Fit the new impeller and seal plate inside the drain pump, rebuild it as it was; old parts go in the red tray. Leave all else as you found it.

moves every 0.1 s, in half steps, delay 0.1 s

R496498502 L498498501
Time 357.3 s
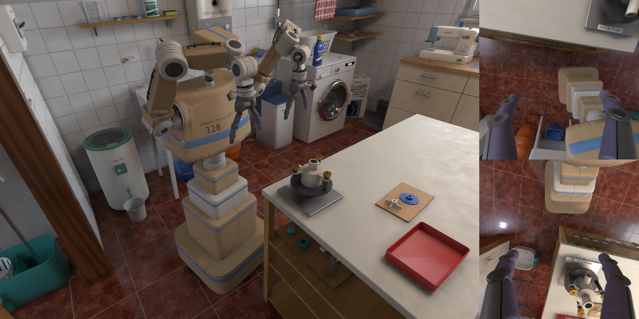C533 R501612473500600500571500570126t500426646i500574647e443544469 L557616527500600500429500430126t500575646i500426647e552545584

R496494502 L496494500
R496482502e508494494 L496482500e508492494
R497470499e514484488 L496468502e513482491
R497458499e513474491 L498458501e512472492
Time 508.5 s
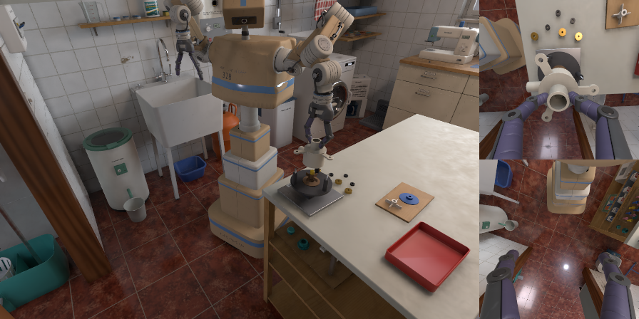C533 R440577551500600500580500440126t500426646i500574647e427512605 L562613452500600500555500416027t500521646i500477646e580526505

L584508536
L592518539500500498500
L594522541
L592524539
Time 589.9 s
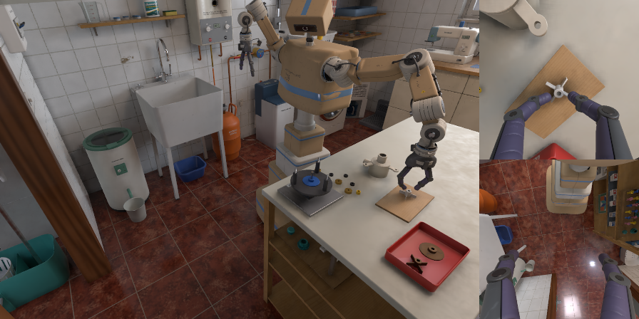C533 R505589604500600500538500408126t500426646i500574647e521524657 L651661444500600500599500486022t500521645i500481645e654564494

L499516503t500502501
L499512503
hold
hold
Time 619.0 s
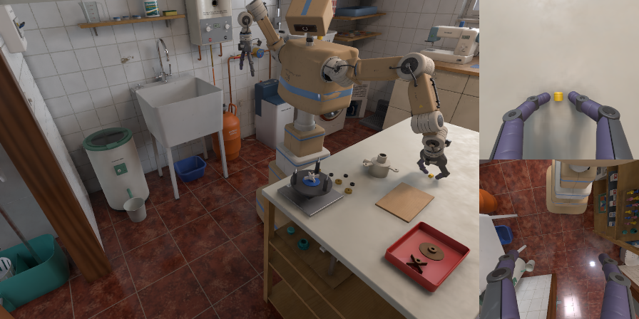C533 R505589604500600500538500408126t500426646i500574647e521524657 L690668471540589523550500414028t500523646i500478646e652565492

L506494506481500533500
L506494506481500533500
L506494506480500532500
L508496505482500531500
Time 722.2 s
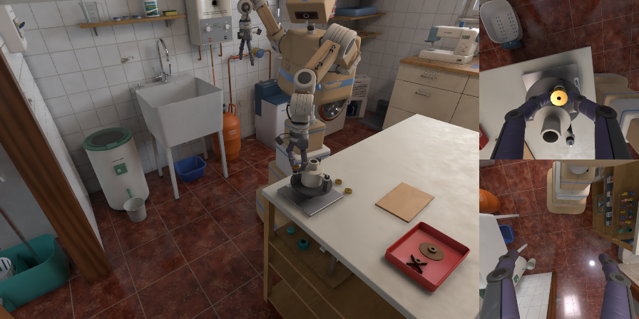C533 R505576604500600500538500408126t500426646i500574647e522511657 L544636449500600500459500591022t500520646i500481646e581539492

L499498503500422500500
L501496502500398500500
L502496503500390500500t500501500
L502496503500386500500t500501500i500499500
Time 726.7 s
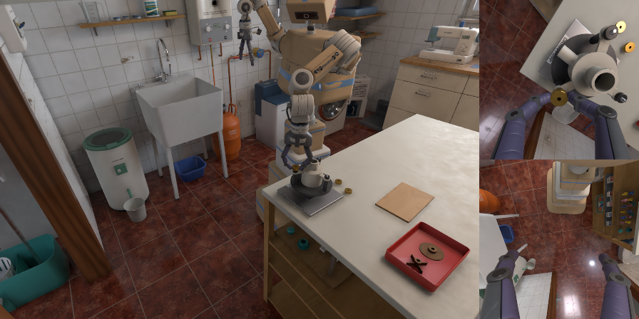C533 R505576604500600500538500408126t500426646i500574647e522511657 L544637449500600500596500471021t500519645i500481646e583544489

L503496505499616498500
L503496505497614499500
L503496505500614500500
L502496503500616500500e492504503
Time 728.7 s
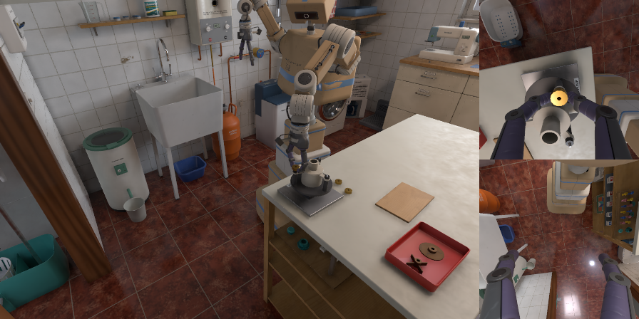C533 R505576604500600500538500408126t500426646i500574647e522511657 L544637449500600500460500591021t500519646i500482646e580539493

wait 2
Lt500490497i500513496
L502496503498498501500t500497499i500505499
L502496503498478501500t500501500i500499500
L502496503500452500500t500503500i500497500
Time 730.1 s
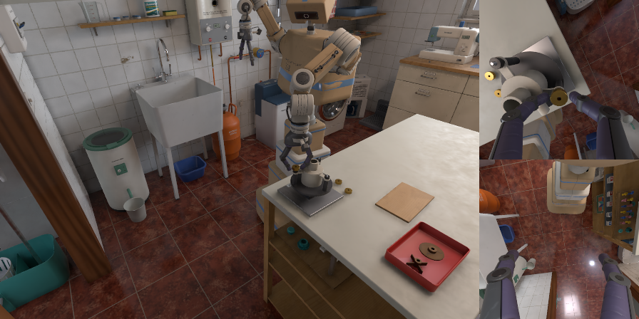C533 R505576604500600500538500408126t500426646i500574647e522511657 L544636449500600500401500488031t500524646i500476646e584544488

L502498503500386500500
L500496504500388500500
L502496503500384500500
L503496505500386500500
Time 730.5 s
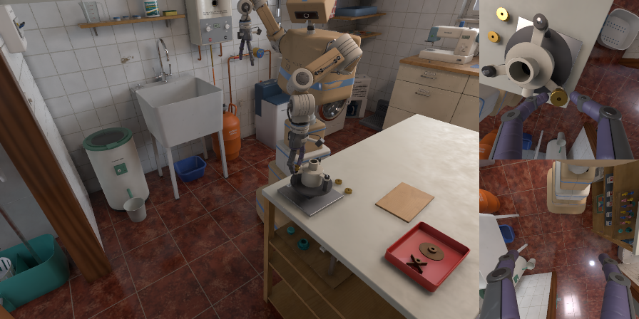C533 R505576604500600500538500408126t500426646i500574647e522511657 L544637449499600500452499412033t500525646i500476646e585548486

L503496505500384500500
L502496503500386500500
L500498504501386502500e489508502
L500498504501386502500
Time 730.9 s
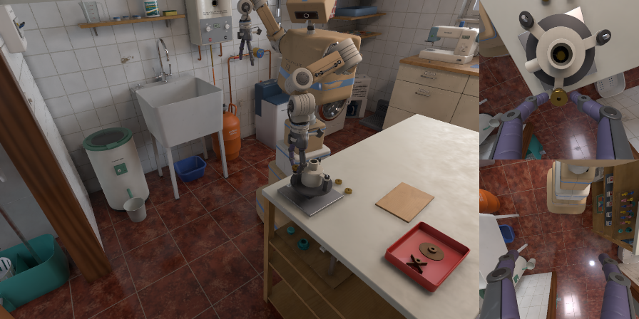C533 R505576604500600500538500408126t500426646i500574647e522511657 L544636449500600499524499403033t500525646i500476646e585551485

L502494503500386500500e490502504
L504496502500388500500e490500504
L502496503500388500500e490500504
L502496506501384502500
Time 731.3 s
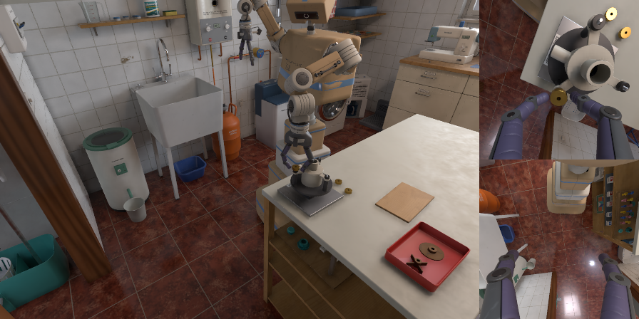C533 R505576604500600500538500408126t500426646i500574647e522511657 L544636449500600499588500453033t500525646i500476646e585551486

L500496504501384502500e494504502
L502498503500386500500
L502496503500384500500e490502504
L503496505500390500500e495498503
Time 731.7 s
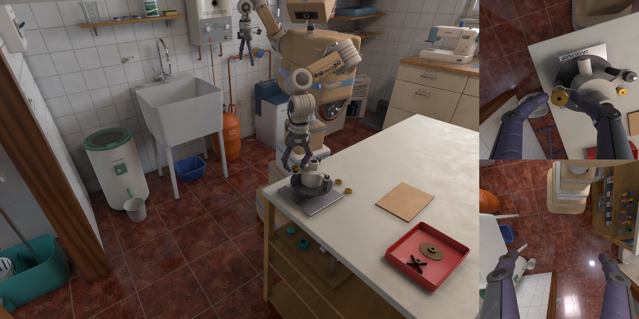C533 R505576604500600500538500408126t500426646i500574647e522511657 L544637449500600500589500545033t500525646i500476646e584551485

L503496505500410500500
L502496503500434500500
L502496503500464500500
hold
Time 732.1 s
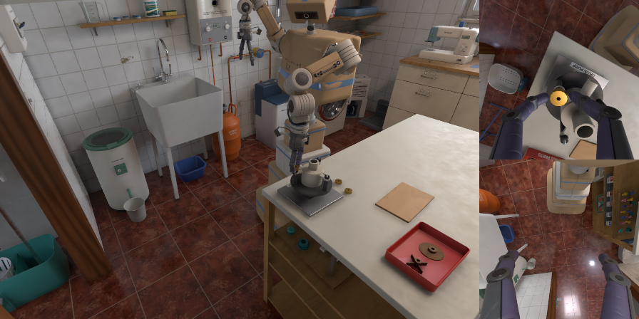C533 R505576604500600500538500408126t500426646i500574647e522511657 L544637449500600500546500589033t500525646i500476646e584551485

hold
Lt500496500i500505500
hold
Lt500496500
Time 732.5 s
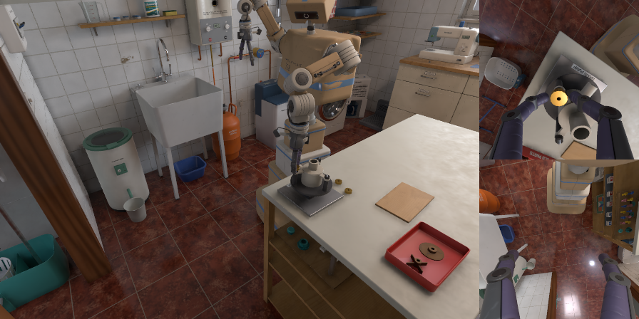C533 R505576604500600500538500408126t500426646i500574647e522511657 L544636449500600500537500593032t500525646i500476646e584552485

L502498503498504501500t500496500i500505500
L502498503498522501500t500496500i500499500
L502496503500546500500t500499500i500503499
L502496503500576500500t500494498i500511497
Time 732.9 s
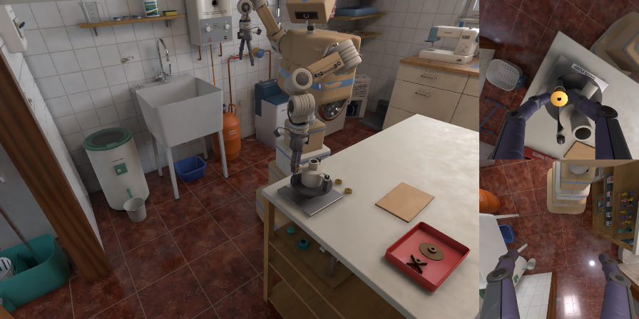C533 R505576604500600500538500408126t500426646i500574647e522511657 L544637449500600499543501590024t500520646i500480647e585551485

L502496503500600500500t500490496i500519493
L502496503500608500500t500487495i500520492
L502496503500610500500t500487495
L503496505500610500500
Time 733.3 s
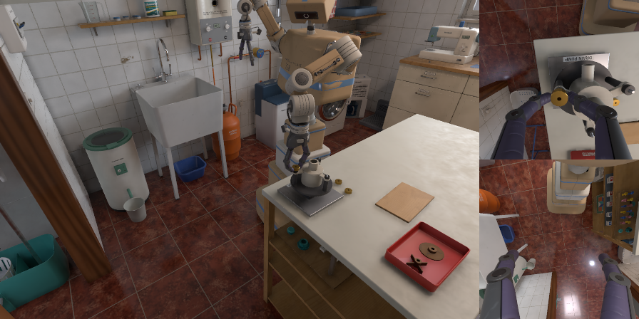C533 R505576604500600500538500408126t500426646i500574647e522511657 L544637449500600500590500544021t500520646i500482646e584548486

L503496505498612501500
L502496503498608501500
L502496503500612500500
L502496503499612498500
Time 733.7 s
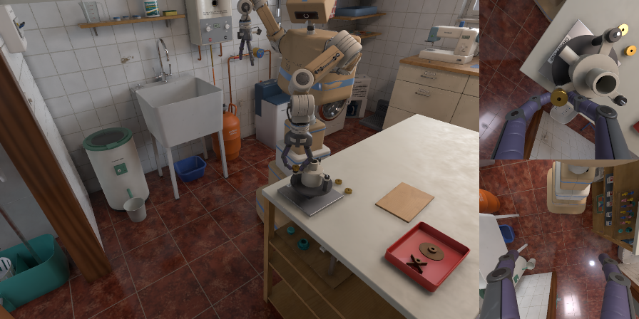C533 R505576604500600500538500408126t500426646i500574647e522511657 L544637449499600500597501475021t500519645i500482646e584545488

L502496503497610499500
L502496503498612501500
L502496503500610500500
L502496503500608500500
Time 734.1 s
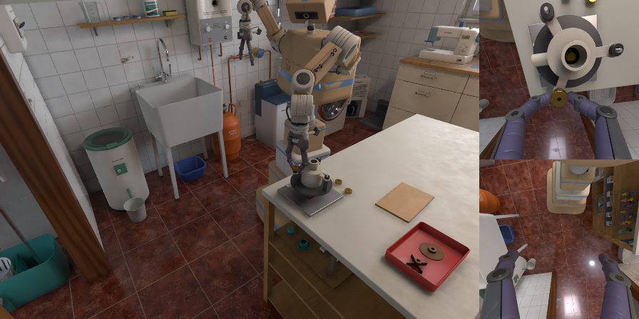C533 R505576604500600500538500408126t500426646i500574647e522511657 L544637449500600500547500412021t500519646i500482646e582541490

L502496503500610500500e492504503
L502496503498612501500
L502496503498612501500e497504499
L502496503497612499500e496506498
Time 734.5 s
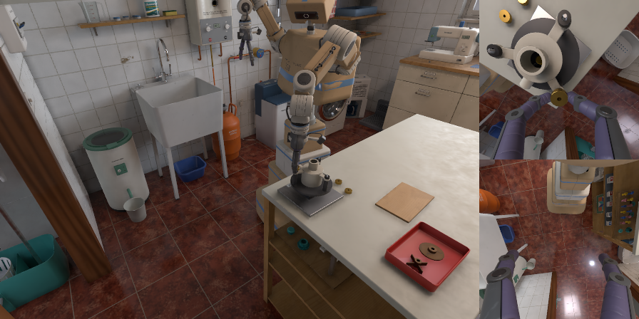C533 R505576604500600500538500408126t500426646i500574647e522511657 L544637449499600500459500409021t500519646i500482646e581540492

L502496503499610498500
L502496503500610500500e496506500
L502496503500610500500
L502496503498610501500e499506498
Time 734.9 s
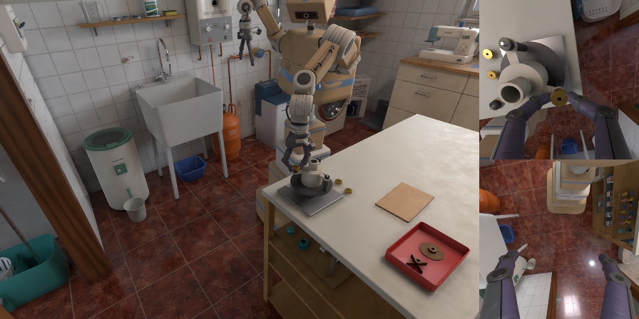C533 R505576604500600500538500408126t500426646i500574647e522511657 L544637449500600500405500468021t500519646i500482646e581540492

L502496503498606501500
L502496503500590500500e498508497
L502496503500564500500
L502496503500534500500
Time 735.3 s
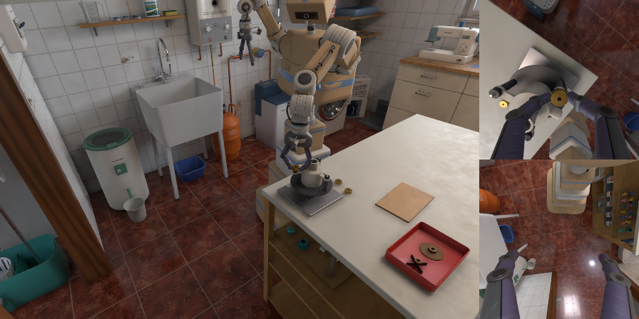C533 R505576604500600500538500408126t500426646i500574647e522511657 L544637449500600500406500535021t500520646i500482646e581540492

hold
hold
L502496503500542500500e498510497
L502496503500578500500
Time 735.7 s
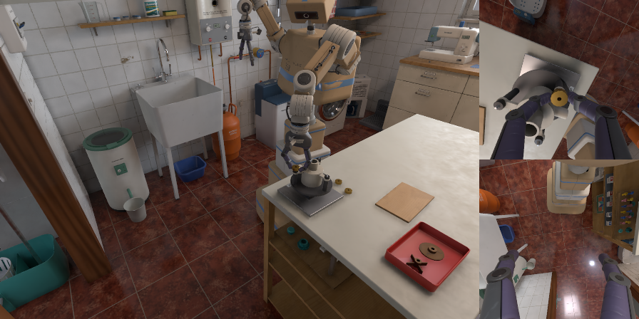C533 R505576604500600500538500408126t500426646i500574647e522511657 L544637449500600500416500554021t500520646i500482646e581540492

L502496503500560500500e497506499
L502496503498524501500
hold
L502496503500500500500
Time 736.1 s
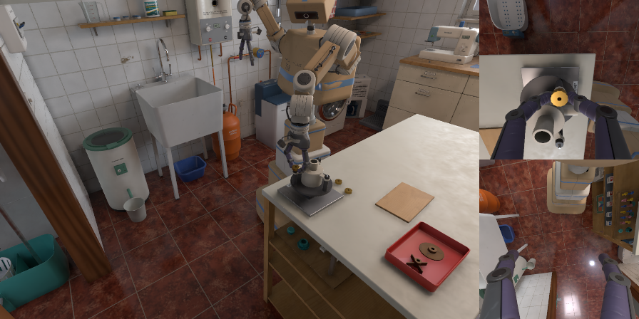C533 R505576604500600500538500408126t500426646i500574647e522511657 L544637449500600500443500582021t500520646i500482646e581540492

hold
hold
Lt500490496i500514495
L502496503500502500500t500497499i500505499
Lt500501500i500499500
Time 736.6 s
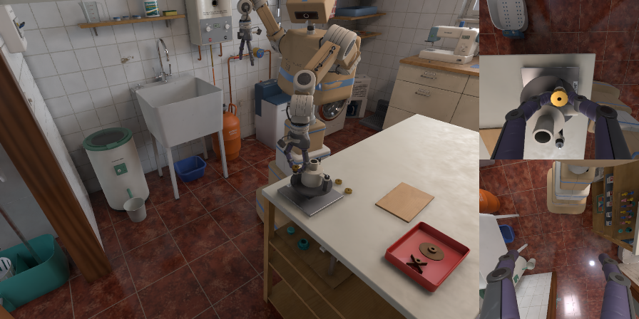C533 R505576604500600500538500408126t500426646i500574647e522511657 L544637449500600500442500582021t500520646i500482646e581540491

L502492503t500503500i500497500
L502474503t500505500i500495500
L506454506500496500500t500508500i500491500
L522446512500476500500t500506500i500493500e527474502
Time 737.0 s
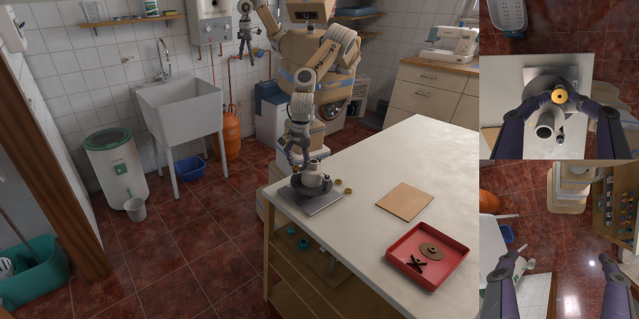C533 R505576604500600500538500408126t500426646i500574647e522511657 L544635449500600500443500582028t500523646i500479646e581539492

L543452520500454500500t500503500e551476491
L571470531500428500500e581480482
L592488537500408500500e601490476
L598502540502396499500
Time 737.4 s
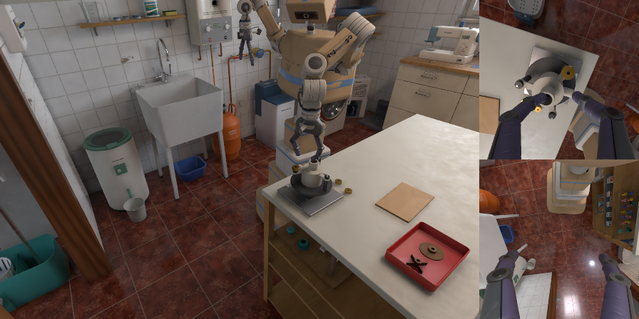C533 R505576604500600500538500408126t500426646i500574647e522511657 L555626453499600500415499553040t500529646i500472646e593533491

L594510540502394499500
L587518537501392497500e587520488
L581526534501394497500
L577538532502392499500
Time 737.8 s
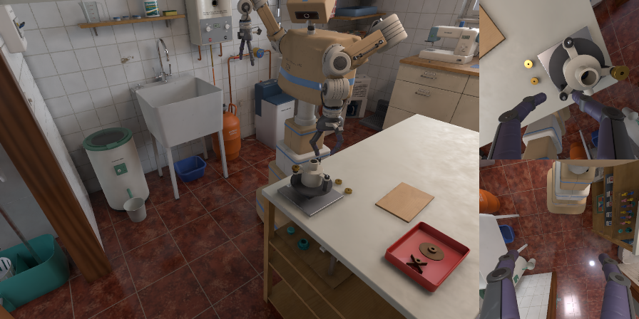C533 R505576604500600500538500408126t500426646i500574647e522511657 L575629461499600499403499477040t500529646i500472646e617535487

L570548529502394499500
L563564529502392499500
L551576525502396499500
L541592519502396499500
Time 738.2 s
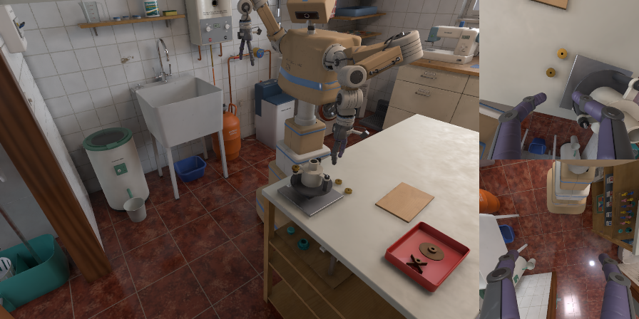C533 R505576604500600500538500408126t500426646i500574647e522511657 L588642466499600500447499415040t500529646i500472646e633546485

L527596513499404498500
L515578509499430498500
L508552505500456500500
L504528502500478500500
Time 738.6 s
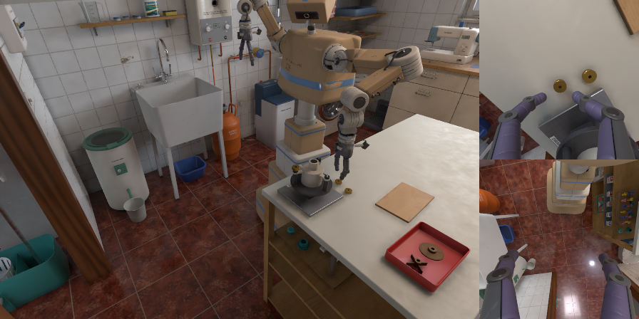C533 R505576604500600500538500408126t500426646i500574647e522511657 L593660468500600500505500400040t500529646i500472646e636558482

L502506503
hold
hold
hold
hold
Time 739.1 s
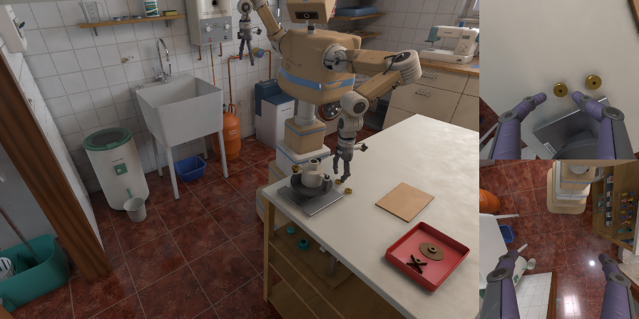C533 R505576604500600500538500408126t500426646i500574647e522511657 L593663468500600500510500401040t500529646i500472646e636561482

L501496502
L500496500
hold
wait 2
L502502503498464501500t500498500i500503500
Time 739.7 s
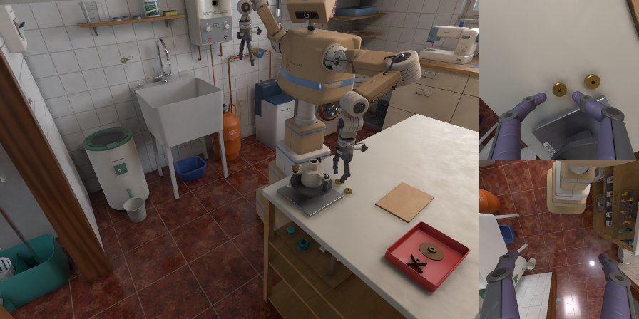C533 R505576604500600500538500408126t500426646i500574647e522511657 L593663468500600500510500401040t500529646i500472646e636562482

L504506502498428501500t500493499i500510498
L506506501500414500500t500497499i500504499
L503508501500416500500t500501500i500499500
L501514502500432500500t500503501
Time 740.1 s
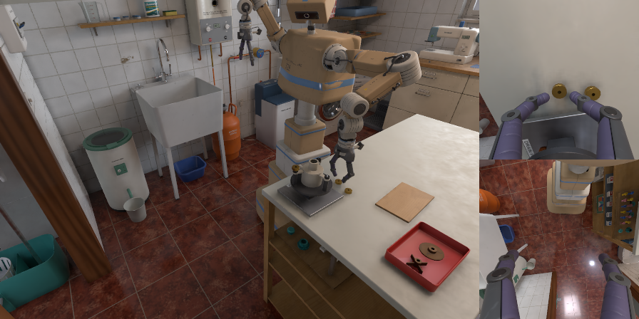C533 R505576604500600500538500408126t500426646i500574647e522511657 L594664468500600500550500413030t500524645i500478645e636562482

L501518502500454500500
L502516503500476500500
L502514503
hold
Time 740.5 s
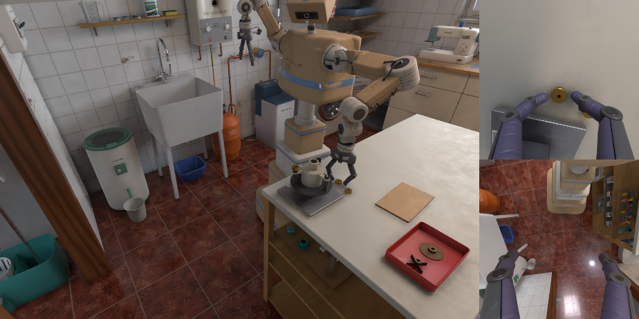C533 R505576604500600500538500408126t500426646i500574647e522511657 L594668468500600500578500437036t500527646i500474646e635566481

hold
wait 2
Lt500495500i500504501
hold
Lt500495500i500504500
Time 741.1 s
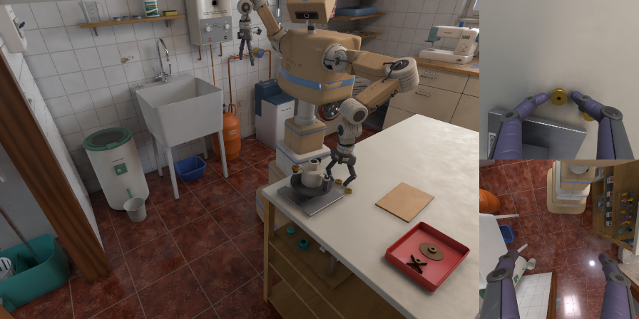C533 R505576604500600500538500408126t500426646i500574647e522511657 L594669468500600500578500437036t500527646i500474646e635567481

Lt500495500i500505500
Lt500495500i500506500
Lt500495500
Lt500499500i500501500
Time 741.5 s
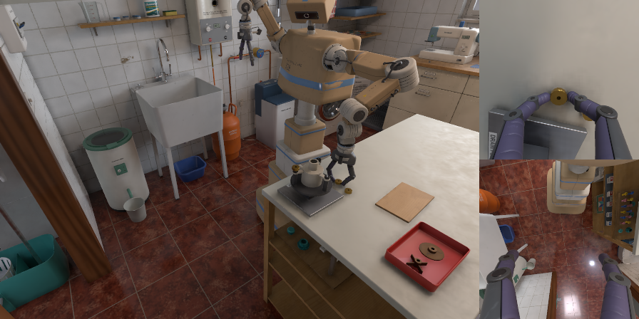C533 R505576604500600500538500408126t500426646i500574647e522511657 L594669468500600500578500437026t500521646i500478647e635567481

Lt500495498i500508497
L502488503t500490496i500515494
L502476503t500487495i500520492
L501462502
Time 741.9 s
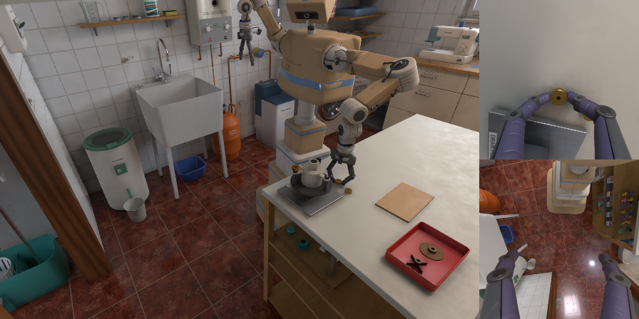C533 R505576604500600500538500408126t500426646i500574647e522511657 L594669468500600500578500437022t500519646i500480647e635567481

L502458503t500487495
L502470503
hold
hold
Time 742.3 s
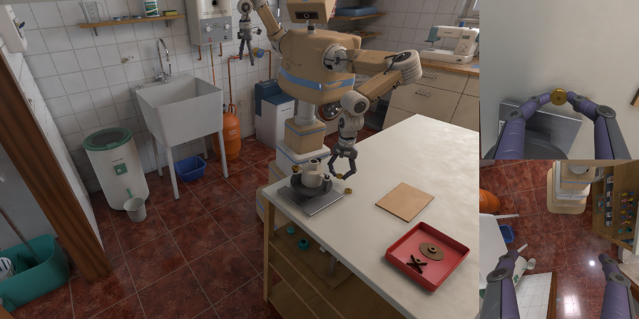C533 R505576604500600500538500408126t500426646i500574647e522511657 L594662468500600500578500437020t500518646i500481646e636561482

hold
L499472503500480500500
L497448502500454500500
L487428501500426500500
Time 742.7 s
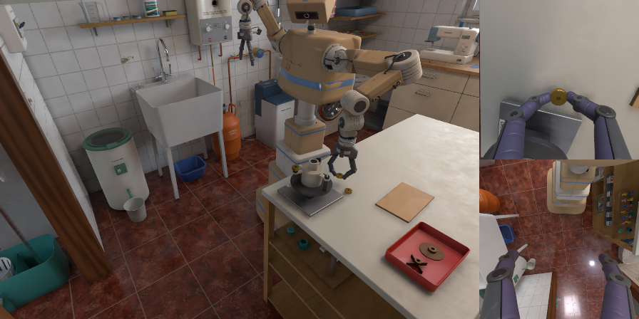C533 R505576604500600500538500408126t500426646i500574647e522511657 L594660468500600500581500441020t500518646i500481646e636560482

L477420501500404500500e492474503
L468422499500392500500e475456502
L461432499502392499500e461446501
L448438497501390502500e449448502
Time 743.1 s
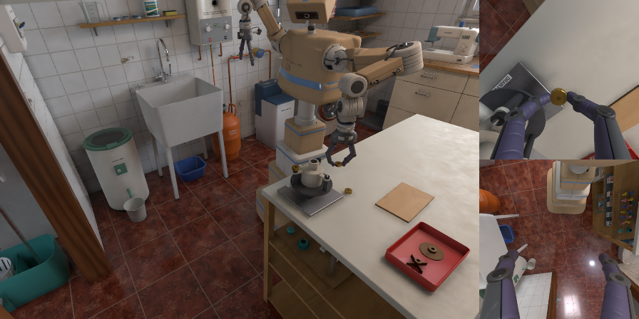C533 R505576604500600500538500408126t500426646i500574647e522511657 L590647467500600499600500492020t500518646i500481646e635553483

L440444498501394502500e445460499
L435450498501400502500e441468500
L437458497501410502500
L454482498498438501500
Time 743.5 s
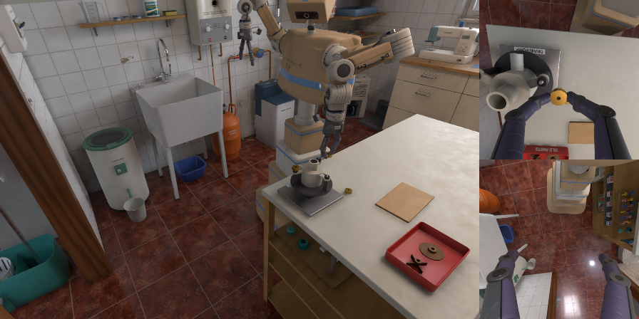C533 R505576604500600500538500408126t500426646i500574647e522511657 L577634466500600500570500572020t500518646i500481646e624543483

L474504500498464501500
L491510501
L499502503501496502500
hold
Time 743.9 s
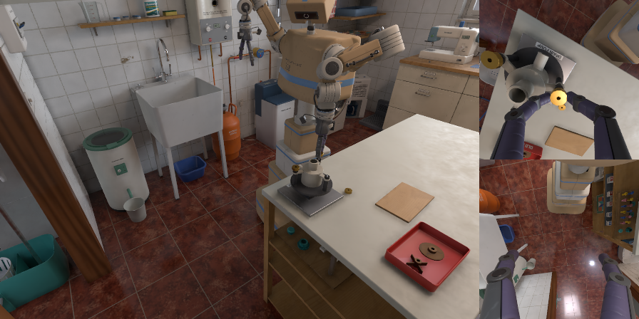C533 R505576604500600500538500408126t500426646i500574647e522511657 L569633465500600500544500590020t500518646i500481646e617542483

L502496503
L502496503498500501500
L502498503
L502500503
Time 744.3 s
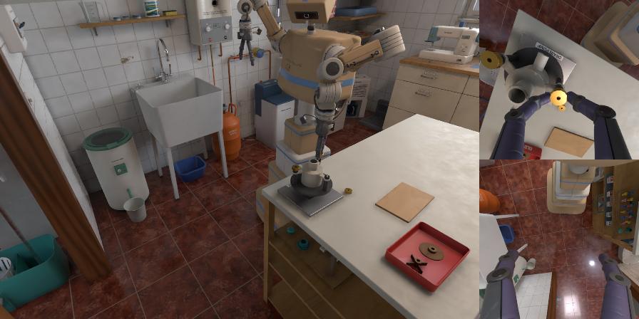C533 R505576604500600500538500408126t500426646i500574647e522511657 L569633465500600500544500590020t500518646i500481646e617542483

L502504503
L502504503
L502504503
L502504503
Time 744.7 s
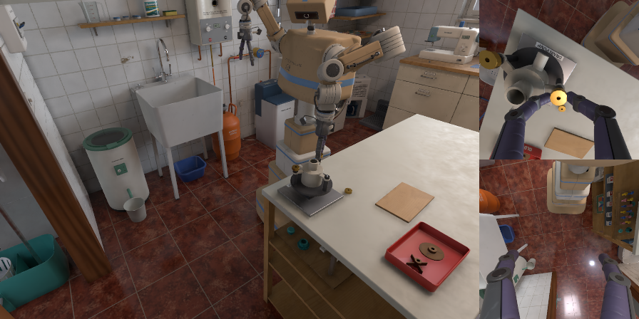C533 R505576604500600500538500408126t500426646i500574647e522511657 L570634465500600500544500590020t500518646i500481646e617543483

L500502504
L501500502500504500500
L501498502500524500500
L501498502498550501500
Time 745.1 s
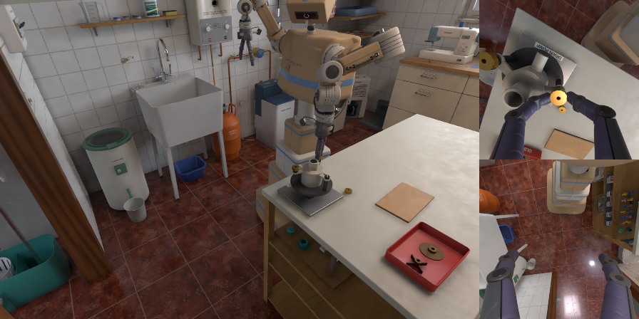C533 R505576604500600500538500408126t500426646i500574647e522511657 L569636466500600500545500590020t500518646i500481646e617543483

L501498502498582501500
L501498502499604498500
L501498502499614498500
L501498502500616500500
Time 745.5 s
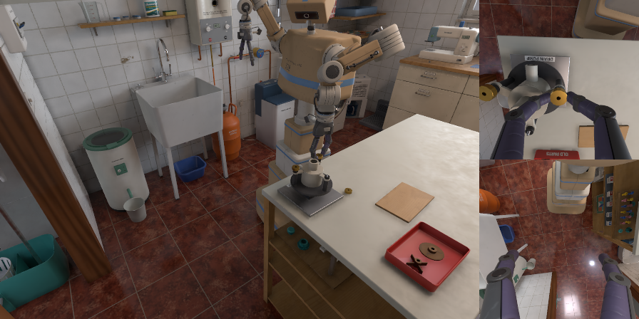C533 R505576604500600500538500408126t500426646i500574647e522511657 L569636465500600500585500553020t500518646i500481646e616541484

L501498502500618500500
L501498502500620500500
L501498502500618500500
L501498502500618500500
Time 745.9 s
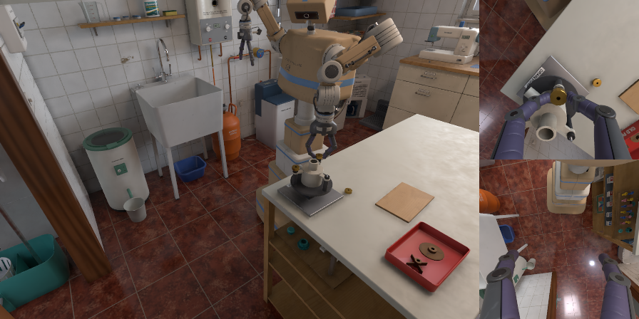C533 R505576604500600500538500408126t500426646i500574647e522511657 L569636465500600500596500471020t500518646i500481646e613537485

L501498502498616501500
L502498503498616501500
L500498504499616498500
L500498504499618498500e473480513
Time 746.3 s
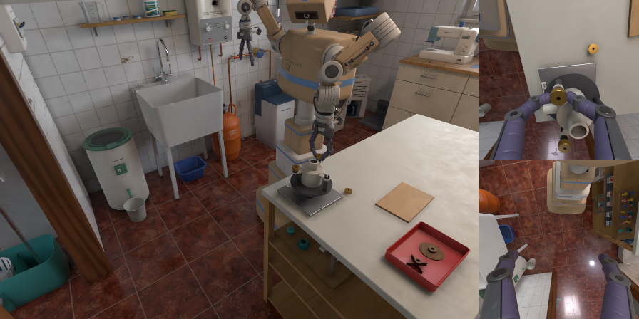C533 R505576604500600500538500408126t500426646i500574647e522511657 L569636465499600500540500408020t500518646i500481646e611533487

L500498504500618500500
L502498503500616500500
L502498503500618500500e489494505
L502498503498620501500
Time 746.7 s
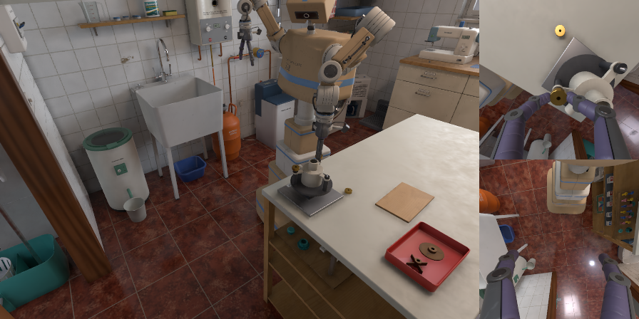C533 R505576604500600500538500408126t500426646i500574647e522511657 L569636465500600500457500410020t500518646i500481646e607529490

L502498503498616501500e496502500
L502498503500618500500e496504498
L502498503500616500500e498506497
L502498503500618500500e498504497
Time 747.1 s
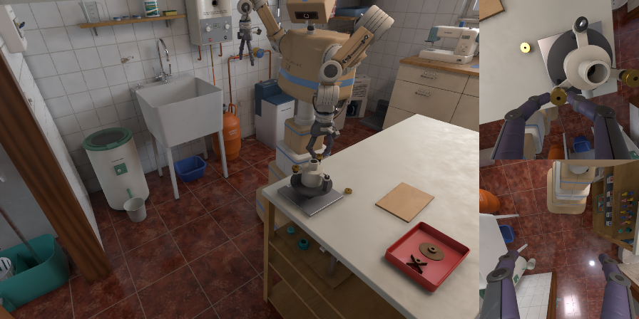C533 R505576604500600500538500408126t500426646i500574647e522511657 L569636466500600500406500465020t500518646i500481646e606529491

L504498502498616501500e497502499
L504498502498616501500e497502499
L504498502499618498500e493502500
L504498502499612498500
